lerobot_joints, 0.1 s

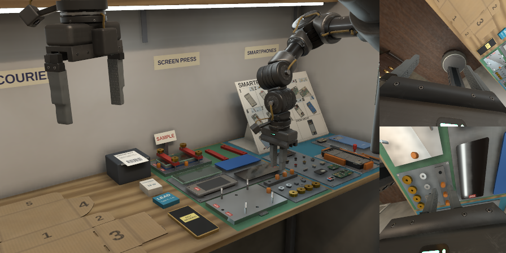R joints 87 47 -123 119 -60 -18 -82, 391 -324 916, -1 0 -100, 87 -50 0, 26. L joints 137 38 -133 99 -75 34 141, 516 367 1258, 0 0 -100, 0 -100 0, 110. Torso joints 863. Base. Camera 133 802 1391, 43 -85 -29, -90 -44 -3
{"right_j1.pos": 87.3, "right_j2.pos": 47.0, "right_j3.pos": -123.0, "right_j4.pos": 119.3, "right_j5.pos": -59.7, "right_j6.pos": -17.8, "right_j7.pos": -82.3, "right_grip.pos": 23, "left_j1.pos": 137.4, "left_j2.pos": 38.3, "left_j3.pos": -133.1, "left_j4.pos": 98.8, "left_j5.pos": -75.0, "left_j6.pos": 33.5, "left_j7.pos": 141.1, "left_grip.pos": 100, "t1.pos": 863.2, "forward.pos": 0.0, "left.pos": 0.0, "turn_left.pos": 0.0}

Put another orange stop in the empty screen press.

{"right_j1.pos": 86.4, "right_j2.pos": 46.9, "right_j3.pos": -123.0, "right_j4.pos": 118.5, "right_j5.pos": -59.1, "right_j6.pos": -18.2, "right_j7.pos": -82.9, "right_grip.pos": 23, "left_j1.pos": 137.4, "left_j2.pos": 38.2, "left_j3.pos": -133.1, "left_j4.pos": 98.8, "left_j5.pos": -75.0, "left_j6.pos": 33.5, "left_j7.pos": 141.1, "left_grip.pos": 100, "t1.pos": 863.1, "forward.pos": 0.0, "left.pos": 0.0, "turn_left.pos": 0.0}
